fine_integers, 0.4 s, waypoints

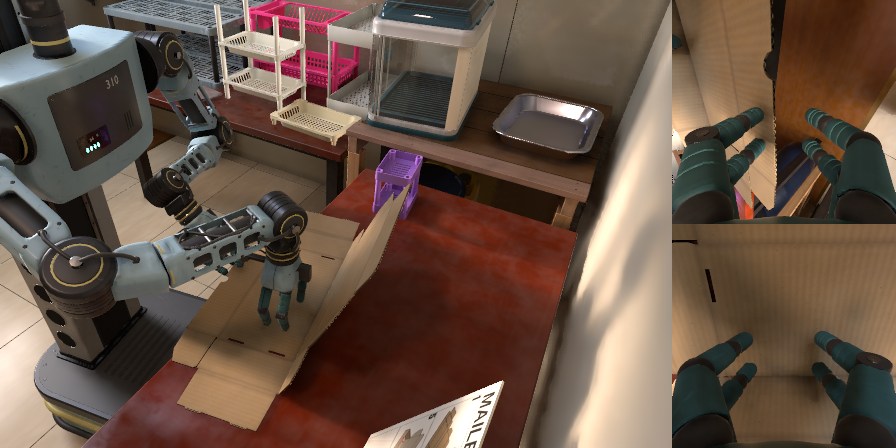R 501 -64 650, -2 -1 -100, -2 100 -1, 60, tips 18 -38 131, 19 38 131, -19 38 131, -19 -38 131. L 318 60 607, 67 1 -75, -75 -1 -67, 40, tips 18 28 131, 19 -28 131, -19 -28 131, -19 28 131. Base. Camera 796 -640 1352, -25 75 -61, 94 34 2
50060,-6369,64959,334,-31207,179,5950,1818,-3809,13123,1857,3761,13130,-1857,3811,13131,-1857,-3785,13130,31774,6012,60743,-18075,17836,-6809,3963,1818,2818,13080,1857,-2764,13086,-1857,-2794,13093,-1857,2792,13113,0,0,0

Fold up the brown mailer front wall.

49948,-6464,61728,387,-31296,64,5981,1815,-3824,13125,1857,3786,13131,-1857,3831,13133,-1857,-3794,13157,31733,6029,60747,-18067,17836,-6803,3978,1817,2841,13051,1857,-2777,13080,-1857,-2767,13049,-1857,2799,13064,-7,12,2
